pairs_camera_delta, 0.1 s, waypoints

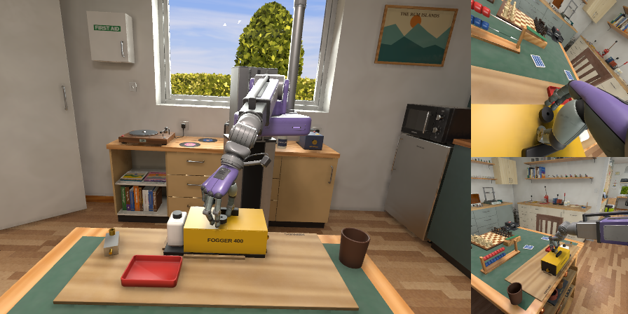R -37 161 667, -3 96 28, -58 21 -79, 42, tips 15 19 122, 24 76 123, 6 76 123, -9 31 78, -19 32 70. Base. Camera 758, 5 -96 -28

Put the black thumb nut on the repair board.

position x=+0 y=+0 z=-1 rotation rx=-0.9 ry=+25.2 rz=+8.3 grip=+1 thumb thumb_x=+0 thumb_y=+0 thumb_z=+0 index index_x=+0 index_y=+0 index_z=+0 middle middle_x=+0 middle_y=+0 middle_z=+0 ring ring_x=+0 ring_y=+0 ring_z=+0 little little_x=+0 little_y=+0 little_z=+1 | base forward=+0 left=+0 turn_left=+0.0
